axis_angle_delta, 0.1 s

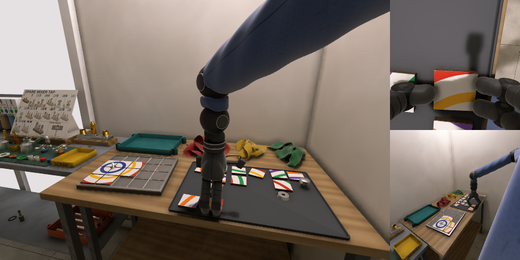R 635 -355 14, 0 0 -100, -93 -38 0, 46, tips 0 -35 159, 15 33 160, -15 33 160. Base. Camera 225 -571 390, 79 54 -29, 56 -83 -1

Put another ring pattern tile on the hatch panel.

position: 0.0 0.0 0.2; rotation: 0.45 -0.89 0.01 0.1; gripper: 3.1; thumb: 0.0 0.4 -0.1; index: 0.0 -0.3 -0.1; middle: 0.0 -0.3 -0.1
